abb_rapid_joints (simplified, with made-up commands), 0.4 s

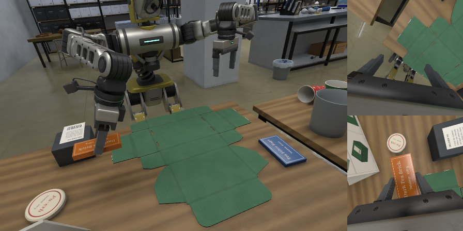R joints 103 19 -115 46 -90 94 -66, 604 -295 148, 0 -42 -91, -100 1 0, 55. L joints 112 54 -97 111 -74 96 -98, 401 222 201, 0 0 -100, 42 -91 0, 110. Torso joints 332. Base. Camera 1046 -221 448, -82 26 -51, 35 94 -8
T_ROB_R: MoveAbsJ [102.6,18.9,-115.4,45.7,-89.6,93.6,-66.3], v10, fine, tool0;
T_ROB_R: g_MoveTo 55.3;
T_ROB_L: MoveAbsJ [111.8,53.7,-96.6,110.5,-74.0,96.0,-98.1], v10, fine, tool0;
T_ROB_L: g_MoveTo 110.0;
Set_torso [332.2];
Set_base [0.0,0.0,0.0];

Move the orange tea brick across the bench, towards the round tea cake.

T_ROB_R: MoveAbsJ [93.1,18.9,-116.8,45.1,-92.3,84.9,-62.7], v300, fine, tool0;
T_ROB_R: g_MoveTo 47.0;
Set_base [-0.2,0.0,0.0];
